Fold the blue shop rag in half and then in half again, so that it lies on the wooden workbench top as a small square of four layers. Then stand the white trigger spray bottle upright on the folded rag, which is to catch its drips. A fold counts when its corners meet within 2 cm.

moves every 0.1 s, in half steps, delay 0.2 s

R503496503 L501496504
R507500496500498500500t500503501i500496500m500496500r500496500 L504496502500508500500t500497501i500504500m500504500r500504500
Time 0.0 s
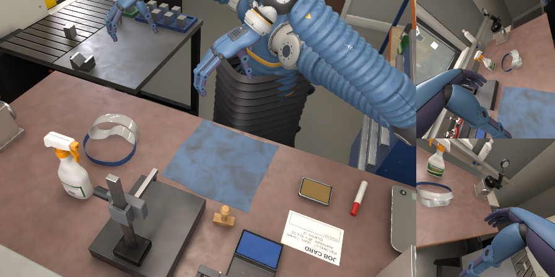C547 R448627494500600500407500463116t515473639i523611642m506611642r489611637e433593620 L519613412500600500593500537116t515527639i523389642m506389642r489389637e641625395

R514504485500494500500t500506502i500493500m500493500r500493500 L508494501500518500500t500494502i500507500m500507500r500507500
R524512469500490500500t500509502i500490500m500490500r500490500 L511494498500532500500t500491502i500510500m500510500r500510500
R536518456500486500500t500510501i500490500m500489500r500489500 L515494495500546500500t500490501i500511500m500511500r500511500
R541522449500484500500t500509503i500489500m500489500r500489500 L518494493500554500500t500491503i500511500m500511500r500511500
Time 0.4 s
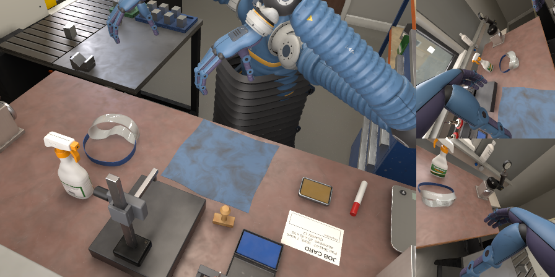C547 R450628491500600500408500460113t515477640i523605642m506606642r489606637e433594619 L520612412500600500596500529113t515522640i523394642m506394642r489394637e641627395

R541522449500484500500t500509501i500489500m500489500r500489500 L519492494499556498500t500491501i500511500m500511500r500511500
R541522449499484498500t500512501i500489500m500489500r500490500 L520490496497556500500t500489500i500510500m500511500r500510500
R541522449499482498500t500513500i500489500m500489500r500489500 L519490497500556500500t500488500i500511500m500511500r500511500
R541522449500482500500t500505499i500489500m500489500r500489500 L519492497500556500500t500496499i500511500m500511500r500511500
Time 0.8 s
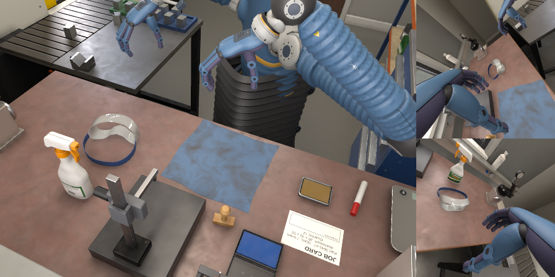C547 R458633480500600501413501450086t515490643i523591642m506592642r490592637e433596609 L523612410501600499599499490086t515510643i523409642m506408642r490408637e640633393

R542522448500484500500t500503500i500489500m500489500r500489500 L519494494500556500500t500496500i500511500m500511500r500511500
R542522448499484498500t500503498i500495500m500495500r500495500 L519494494499556498500t500496498i500505500m500505500r500505500
R541522449499484498500t500506499i500496500m500496500r500496500 L519494494499556498500t500493499i500504500m500504500r500504500
R541522449498482501500t500506500 L519496494499556498500t500494501
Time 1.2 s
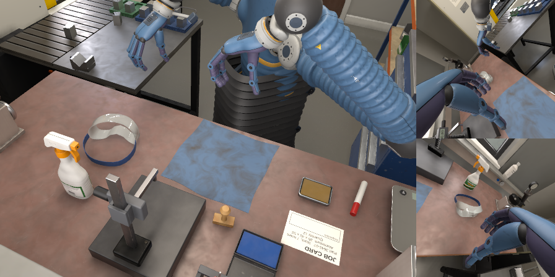C547 R466639468501600501420501440066t515496643i523577642m506578642r490578637e435598597 L527611408500600499587500450067t515504643i523422642m506422642r490422637e640634393

R541522449498482501500 L520498496500556500500t500495501
R542522448500484500500t500504501 L520502496499554498500t500495501
R541522446499484498500t500501500i500499500m500499500 L520506493499554498500t500496500
R539522448499482498500t500506501i500496499m500498499 L520512493500556497500i500502500m500501500
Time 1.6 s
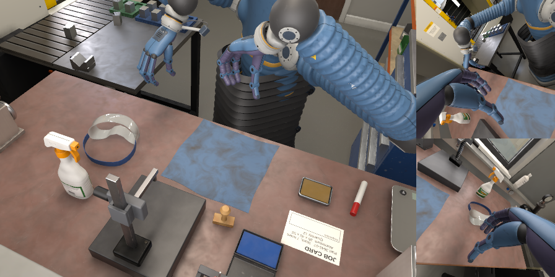C547 R475644456500600501429501430056t515504643i523575642m506575642r490576637e437602586 L531611406499600498559499420057t515496643i523425642m506425642r490424637e639630394

R539522451500482500500t500501500i500500499m500499500e524508445 L523518493500556497500t500491501i500506499m500503499
R539520451500484500500t500502500i500499500e535482449 L523530493499554498500t500499500i500501500m500501500
R539518453499486498500i500502501m500501501e533484453 L526542493500550500500i500498500m500499500
R533516461499488498500m500501500 L523548493500542500500e499524496
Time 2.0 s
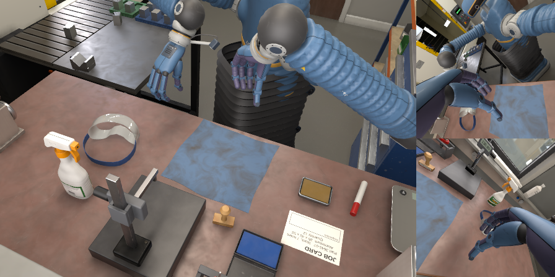C547 R483650444501600502438502421051t515507644i523573641m506574642r490576637e441604575 L535615404500600498523498403047t515490644i523428642m506427642r490424637e638626394

R522510473497490500500 L517542496499528498500e514506504
R515506484498494501500 L513532500499516498500e521494509
R512504490500496500500 L511528501499512498500e521494509
R512504490500496500500 L510528499500512500500e516496507
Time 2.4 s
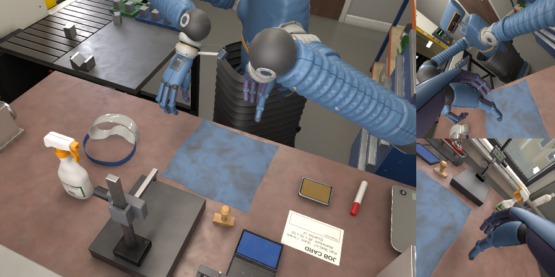C547 R489653436501600502445502417052t515508644i523574642m506575642r490576637e445603568 L539625402499600498496498400052t515492644i523425642m506425642r490424637e639629394

R512504487500496500500 L509530498500512500500e514494507
R512504487500496500500 L511530498499512498500e516498507
R516508481499494498500 L513540497497516500500e518496508
R523520472497490500500 L519570494498526501500e532464522
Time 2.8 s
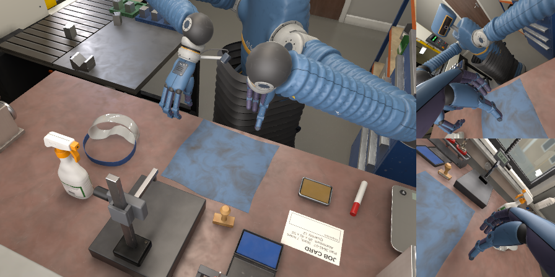C547 R491655433501600503447503415052t515508644i523574642m506575642r490576637e447604565 L541632401499600498487498401052t515492644i523425642m506425642r490424637e643627396

R531534463500488500500 L528600492500534500500e544424539
R530548467500488500500 L532614491500534500500e533402545
R520556477500492500500 L528612492499530498500e516430531
R508554491 L516598497500520500500e502482509
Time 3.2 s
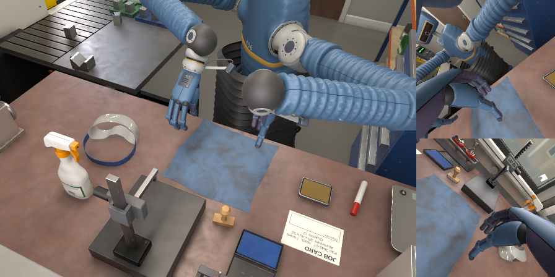C547 R496661426501600503454503411052t515508644i523575642m506575642r490576637e449607559 L546650399499600498468498405052t515492644i523425642m506425642r490424637e651618401

R502546499 L507582499498510501500e498514494
R501536502 L503564500e495518491
R503524503 L503544503
L501520504500500500500
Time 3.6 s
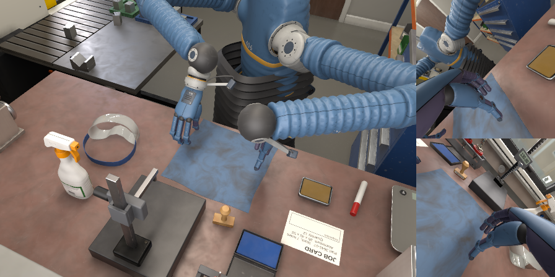C547 R497673424501600503456503410052t515508644i523575642m506575642r490576637e450614555 L549671398499600498456497410052t515492644i523425642m506425642r490424637e653610405

R501500504 L500502503
hold
hold
hold
hold
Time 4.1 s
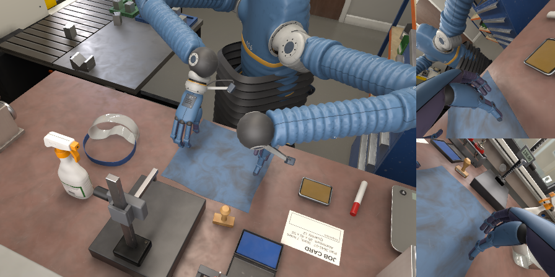C547 R498675424501600503456503410052t515508644i523575642m506575642r490576637e449615555 L549675398499600498456497410052t515492644i523425642m506425642r490424637e653611405

R501494504 L501492504
hold
R501494504
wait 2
R501514502 L501512502
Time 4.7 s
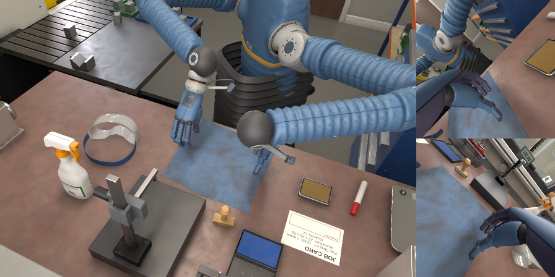C547 R498675424501600503456503410052t515508644i523575642m506575642r490576637e449615555 L549675398499600498456497410052t515492644i523425642m506425642r490424637e653611405

R501530502 L501528502
R500532503500498500500 L503534503
R500524503 L503526503
R500516503 L503516503
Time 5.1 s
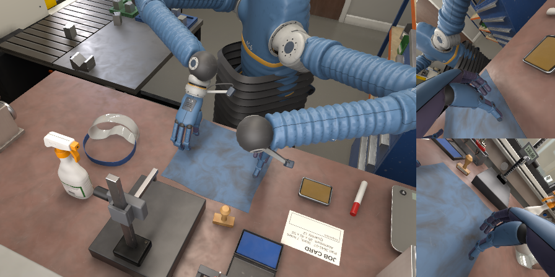C547 R498680424501600503456503410052t515508644i523575642m506575642r490576637e449617554 L549679398499600498456497410052t515492644i523425642m506425642r490424637e653612404

R500510503 L501508504
R500504503 L500502503
hold
Ri500501500 Lt499501500
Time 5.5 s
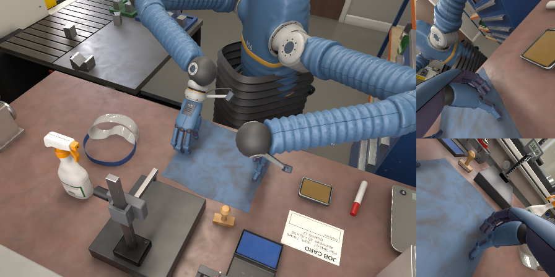C547 R497683424501600503457503410052t515508644i523574642m506575642r490576637e448619554 L549683398499600498456497410052t515492644i523425642m506425642r490424637e653612404

R501500502t499500500
hold
Rt500504500i500497500m500497500r500496500 Lt500496500i500503500m500503500r500504500
Rt500505500i500495500m500495500r500495500 Li500504500m500505500r500505500
Rt500505500r500495500 Lt500495500i500504500r500505500
Rt500505500i500496500m500495500r500495500 Lt500495500i500504500m500505500r500505500
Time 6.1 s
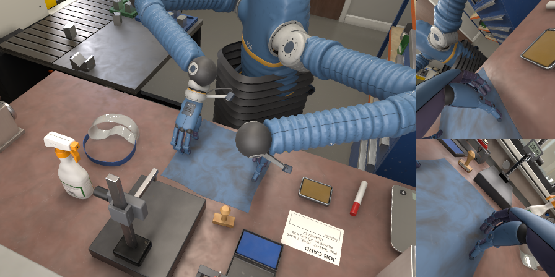C547 R497683424501600502457503410049t515509644i523573642m506574642r490574637e448619554 L549683398499600498456497410050t515491644i523426642m506426642r490426637e653613404

Rt500505500i500496500m500495500r500495500 Lt500495500i500504500m500505500r500505500
Rt500505500i500496500r500495500 Lt500495500i500504500m500505500r500505500
Rt500505500i500496500m500495500r500495500 Lt500495500i500504500m500505500r500505500
Rt500505500i500496500m500495500r500495500 Lt500495500i500504500m500505500r500505500
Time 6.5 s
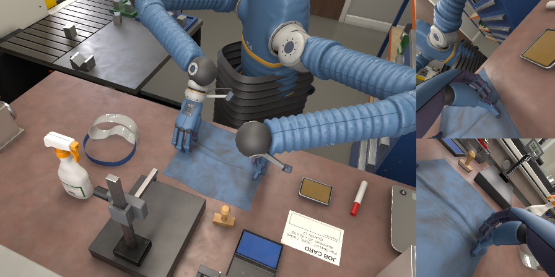C547 R497683424501600503457503410037t515515644i523568642m506567642r490567637e448619554 L549683398499600497456497410038t515485644i523431642m506433642r490433637e653613404

Rt500505500i500496500r500495500 Lt500495500i500504500m500505500r500505500
Rt500505500i500496500m500495500r500495500 Lt500495500i500504500m500505500r500505500
Rt500505500i500496500m500495500r500495500 Lt500495500i500504500m500505500r500505500
Rt500505500i500496500r500495500 Lt500495500i500504500m500505500r500505500
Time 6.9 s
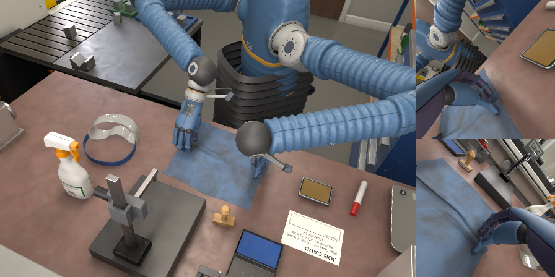C547 R497683424501600503457503410028t515519644i523563642m506562642r490561637e448619554 L549683398498600497456497410028t515481644i523436642m506439642r490439637e653613404

Rt500505500i500496500m500495500r500495500 Lt500495500i500504500m500505500r500505500
Rt500505500i500496500m500495500r500495500 Lt500495500i500504500m500505500r500505500
Rt500505500i500496500m500495500r500495500 Lt500495500i500504500m500505500r500505500
Rt500505500i500496500m500495500r500495500 Lt501495500i500504500m500505500r500505500
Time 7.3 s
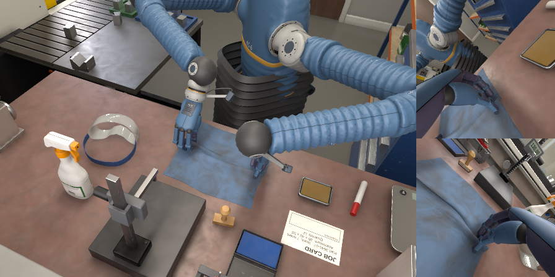C547 R497683424501600503457503410019t514522644i523558642m506556642r490555638e448619554 L549683398498600497456497410019t514477644i523441642m506445642r490445638e653613404

Rt500505500i500495500m500495500r500495500 Lt501495500i500504500m500505500r500505500
Rt501505500i500495500m500495500r500495500 Lt501495500i500504500m500505500r500505500
Rt501505500i500495500m500495500r500495500 Lt500495500i500504500m500505500r500505500
Rt501505500i500495500m500495500r500495500 Lt500495500i500504500m500505500r500505500
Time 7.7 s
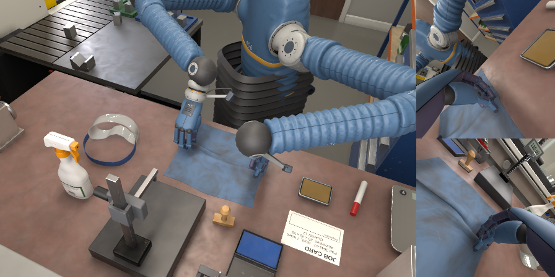C547 R497683424501600503457503410010t514525644i523552642m506549642r490549638e448619554 L549683398498600497456497410010t515474644i523446642m506452642r490451638e653613404

Rt500505500i500495500m500495500r500495500 Lt500495500i500505500m500505500r500505500
Rt500505500i500495500m500496500 Lt500495500i500505500
Rt500505500i500495500 Lt501495500i500505500
Ri500496500 Li500505500
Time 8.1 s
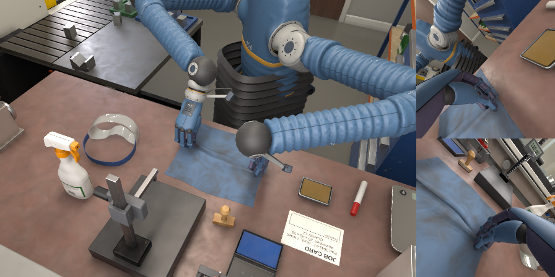C547 R497683424501600503457503410001t514528644i523546642m506543642r490542638e448619554 L549683398498600497456497410002t514471644i523452642m506457642r490458638e653613404

Ri499498499m500498499 Lt501500500i500505500
Rt501511500i498496497m500496498 Lt501494500i499502499m500503499
Rt501518499i497493496m500494497 Lt501487499i498504497m500505497
Rt502519499 Lt501481499i497506496m500506497
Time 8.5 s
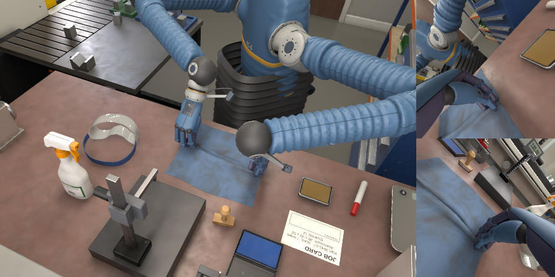C547 R497683424501600503457503410000t514528644i523543642m506543643r490541638e448619554 L549683398498600497456497410000t515471644i524457643m506458643r490459638e653613404

hold
R504502502 L498500504
R506502500 L497502505
R506502500 L497502505
R506498500 L497496505
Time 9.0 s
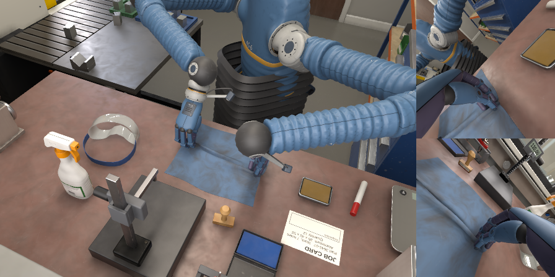C547 R498683424501600503457503410000t514529644i522543642m507542643r490541638e448619554 L549683398499600497456497410000t515470644i522457642m507457643r490459638e653613404

R504490502 L498488504
R503474503 L500474503
R501456504 L501456504
R501450504 L501450504e498492501
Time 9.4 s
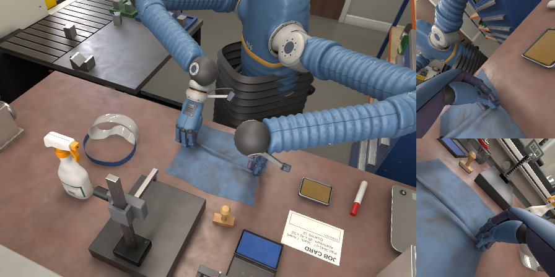C547 R498682423501600503457503410000t514530644i522543642m507543643r490541638e449619553 L548682398499600498456497410000t515469644i522457642m507457643r490459638e652613403

R501456504 L501456504
R501470502 L500470503
R501486502
L501496502
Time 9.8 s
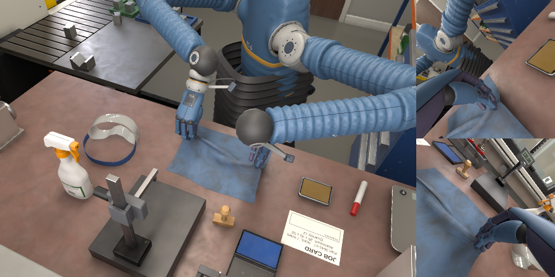C547 R498673424501600503457503410000t514530644i522543642m507543643r490541638e449615554 L548673399499600497456497410000t515469644i522457642m507457643r490459638e653611404

hold
hold
hold
hold
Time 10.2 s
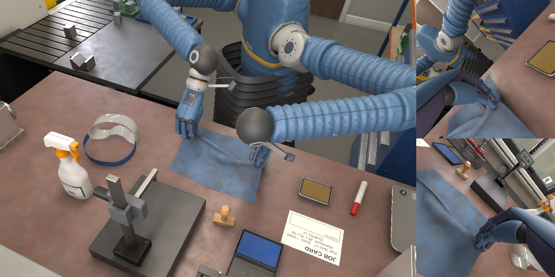C547 R498673423501600503457503410000t514530644i522543642m507543643r490541638e450614554 L548673398499600498456497410000t515469644i522457642m507457643r490459638e653611404

R492482494 L492480494
R481464484 L483462483
R472442474 L474444472
R467432468 L469432466e459542467
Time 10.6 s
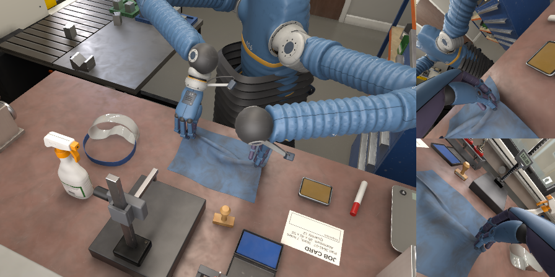C547 R497671422501600503456503410000t514530644i522543642m507543643r490541638e450614554 L547670397499600498456497410000t515469644i522457642m507457643r490459638e652612404

R466434469 L469436466e454538468
R469444474 L472446471e458512478
R472450474 L474452472e461476491
R468450469e528488474 L470446471e458418510
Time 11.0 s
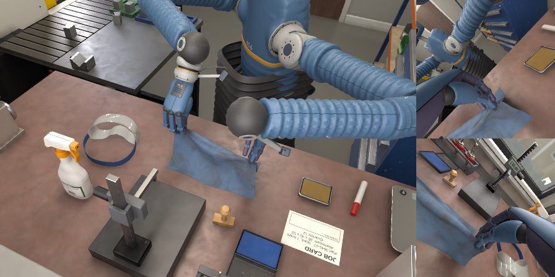C547 R490658416501600503457503410000t514530644i522543642m507543643r490541638e453610552 L540658390499600498456498410000t515469644i522457642m507457643r490459638e645618398

R464446465e539470472 L463446466e444376524
R463446463e542472469 L459446464e438382526
R466454463 L461454467e439428512
R471466469 L470466471e452466502
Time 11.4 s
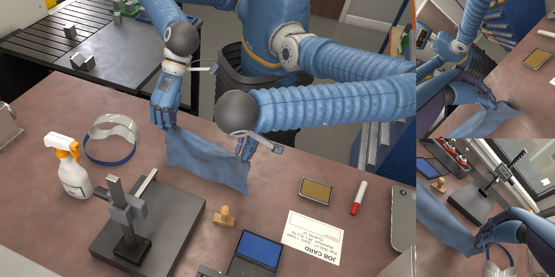C547 R483648408501600503457503410000t514530644i522543642m507543643r490541638e458605549 L533648383499600498456498410000t515469644i522457642m507457643r490459638e636602401

R480474477 L478476477e462482498
R490482488 L488482489
L497488500
R505498512496500501500 L505498512
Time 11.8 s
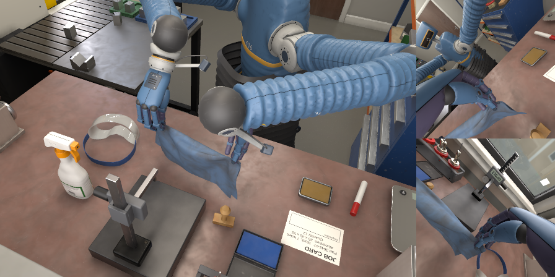C547 R477642402501600503457503410000t514530644i522543642m507543643r490541638e463604544 L526642377499600498456498410000t515469644i522457642m507457643r490459638e626590403

R511512525 L511510525498500501500
R518526543496500501500 L520524541497500503500
R525538557494500502500 L527538556496500501500e542540493
R532546568491500505500 L530546566494500502500e550544497
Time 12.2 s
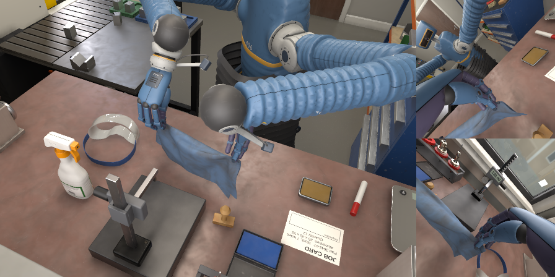C547 R478644404501600501457501410000t514530644i522543642m507543643r490541638e462603546 L528644379498600497456497410000t515469644i522457642m507457643r490459638e627591403

R533548572485500507500 L533548572491500505500e554546498
R534550574481500508500e452520549 L534548571487500506500e558544503
R534548574479500510500e454530548 L534546571487500506500e555532508
R534554574477500510500 L533550572487500506500e550518515
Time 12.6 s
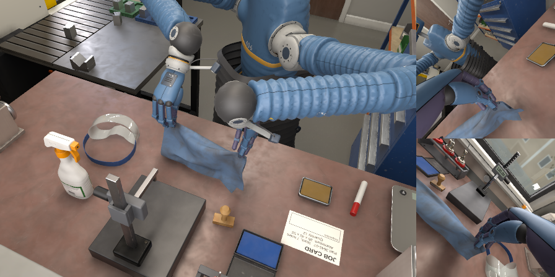C547 R484654417496600492457491410000t514530644i522543642m507543643r490541638e452602558 L534654392495599491456490411000t515469644i522457642m507457643r490459638e639599403

R533552572477500510500 L531550571487500506500e548502522
R533552572479500510500 L533550569485498507500e542492527
R533554569481500508500 L534550568487500506500e541496526
R531550563481500508500 L531548563490500506500e536510517
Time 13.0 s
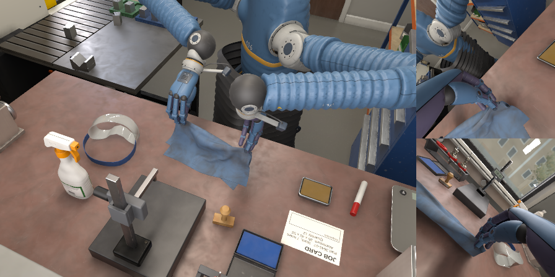C547 R491665431488596475458472413000t514530644i522543642m507543643r490541638e443606570 L541665406490598480457478412000t515469644i522457642m507457643r490459638e651601407

R526546554484500509500 L526542554491500505500e526508512
R521536546488500508500 L519534544493500504500
R516528537491500505500 L517526535494500502500
R511516525494500502500 L511516525496500501500
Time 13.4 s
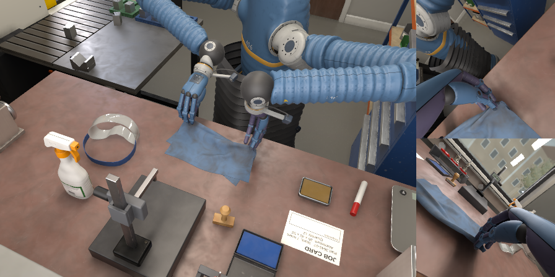C547 R497676443482591463460459418000t514530644i522543642m507543643r490541638e437613576 L546676418486595472459469414000t515469644i522457642m507457643r490459638e659601412

R505506512 L506504513
hold
R501496502
hold
